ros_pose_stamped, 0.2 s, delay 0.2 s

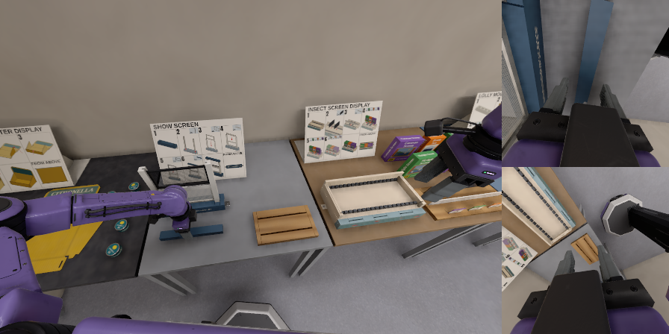R 400 -387 417, 1 9 -100, -98 21 1, 46. L 416 266 57, -1 1 -100, -98 -19 1, 62. Base. Camera 128 5 768, 66 4 -75, 6 -100 0
right_pose: {position: {x: 0.4003, y: -0.3867, z: 0.4171}, orientation: {x: -0.627, y: 0.778, z: 0.030, w: 0.033}}
right_gripper: {position: 0.0459}
left_pose: {position: {x: 0.4165, y: 0.2657, z: 0.0566}, orientation: {x: -0.770, y: 0.638, z: 0.005, w: 0.000}}
left_gripper: {position: 0.0618}
base: {forward: 0.0000, left: 0.0000, turn_left: 0.000}

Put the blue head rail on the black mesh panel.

right_pose: {position: {x: 0.4003, y: -0.3871, z: 0.4168}, orientation: {x: -0.627, y: 0.778, z: 0.030, w: 0.033}}
left_pose: {position: {x: 0.4166, y: 0.2646, z: 0.0427}, orientation: {x: -0.770, y: 0.638, z: 0.004, w: 0.001}}
base: {forward: -0.0002, left: 0.0000, turn_left: 0.000}
